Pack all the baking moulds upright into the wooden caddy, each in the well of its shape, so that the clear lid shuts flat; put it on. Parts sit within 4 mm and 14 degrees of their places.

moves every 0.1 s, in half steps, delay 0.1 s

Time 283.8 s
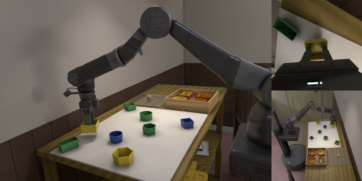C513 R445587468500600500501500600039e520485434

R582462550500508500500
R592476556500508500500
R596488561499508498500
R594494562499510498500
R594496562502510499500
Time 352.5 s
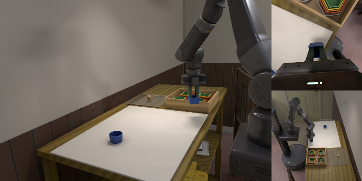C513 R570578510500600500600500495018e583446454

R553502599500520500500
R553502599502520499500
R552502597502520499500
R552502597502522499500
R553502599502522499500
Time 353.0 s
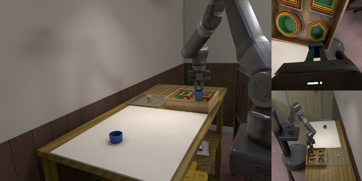C513 R583578534499600500597501478018e589453470

R555504598502520499500
R554506596500520500500
R552506593500522500500
R544508581502522499500
R535512565502520499500
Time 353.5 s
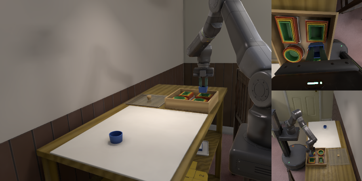C513 R597579560499600499591500459018e595465487

R524514542502514499500
R515512524500510500500
R505506509
hold
R499500498502500499500
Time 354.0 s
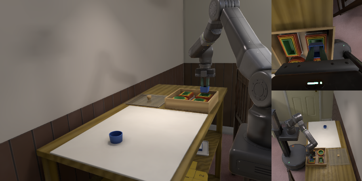C513 R603582571500600499585500448018e597472495

hold
R499502498
R499512498
R498522496
R498534496
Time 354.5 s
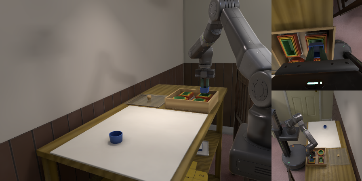C513 R603583571500600500585500448018e597472495

R499540498
R499542498
R499534498
R499524498
R501516497
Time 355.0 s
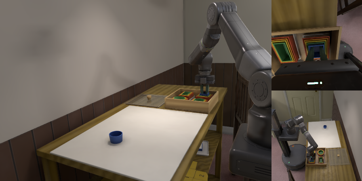C513 R602593571500600500585500448018e597477498

R501508497
hold
hold
R499500498500502500491
hold
R499502498
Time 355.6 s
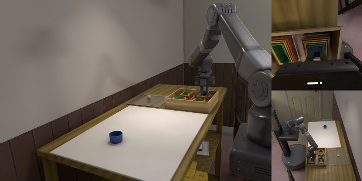C513 R602594571500600500585500447018e596478499

hold
hold
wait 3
R501488497
R499474498
R494458492
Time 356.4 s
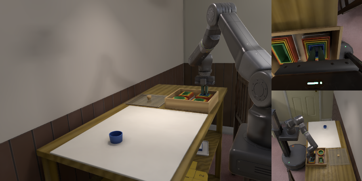C513 R602593571500600500585500447009e596478499

R485450483500498500500
R461458464500494500500
R440472443500492500506
R424484431500488500500
R420490426500484500500
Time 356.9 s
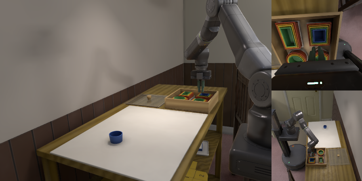C513 R593582562500600500587500451009e593469491

R418496423500482500500
R418498423500484500500
R419500425500484500500
R417500426500482500500
R419502425498482501500
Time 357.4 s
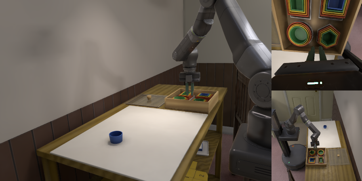C513 R571581543501600501594500466015e582460477

R419502425498484501500
R419502425500484500500
R416502424501482502500
R417500426499482503500
R419500425498484501500
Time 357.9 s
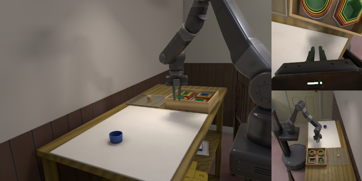C513 R550582524500600501598500480015e572455465

R419502425500484500500
R417502426500482500500
R419502425498482501500
R419502425498484501500
R419500425500484500500
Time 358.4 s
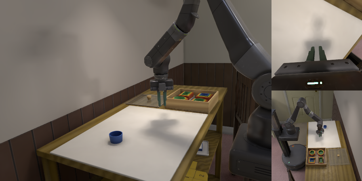C513 R526582502500600500600500497015e562454454

R419500425500482500500
R420502427498482501500
R418502427499484503500
R417502426499484503500
R419504425500482500500
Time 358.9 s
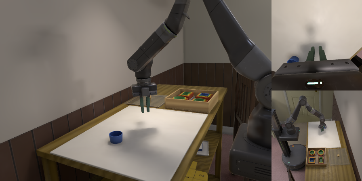C513 R506581485500600500599500511015e552455442

R420506426500482500500
R420508427498482501500
R420514426498484501500
R424522431498484501500
R437532442501484502500
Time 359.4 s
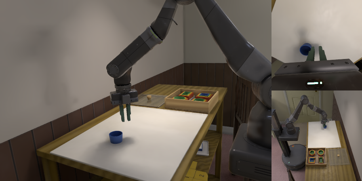C513 R482584463501600500596499529015e541460432

R453538457501484502500
R474534475498486501500
R490526489498490501500
R499516498
hold
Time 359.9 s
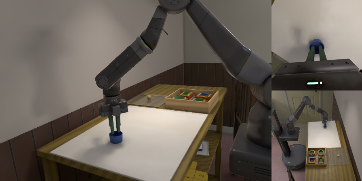C513 R473592455500600500592500540015e532468427

hold
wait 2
R503500501
R505502502
hold
hold
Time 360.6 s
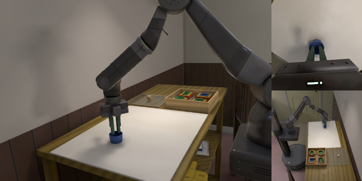C513 R473592455500600500592500540015e532468428

hold
R500510500
R498520501
R500526500
R500524500
R502518499
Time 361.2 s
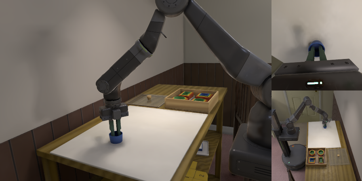C513 R473596455500600500592500540015e530470428

R502512499500500500511
hold
hold
hold
R501502502
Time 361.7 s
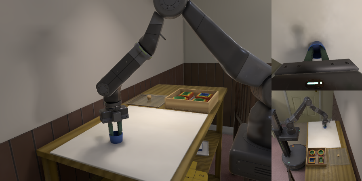C513 R473598455500600500592500540025e529471428

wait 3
R502488499
R502472499
R503448501
R508434507
R525434527
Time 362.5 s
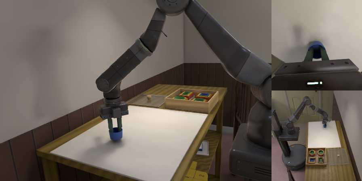C513 R473592455500600500592500540025e532468428

R544446551
R559462571
R568476580
R572488584
R572494584
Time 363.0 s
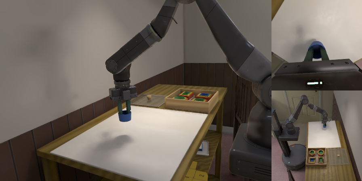C513 R483580467500600500592500540025e544459434

R572498584
R572498584
R572500584
R572500584
R572502584
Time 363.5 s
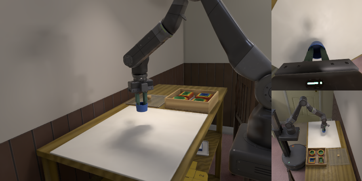C513 R504578492500600500592500540025e553456446

R572502584
R571502585
R571500585
R572500584
R572502584
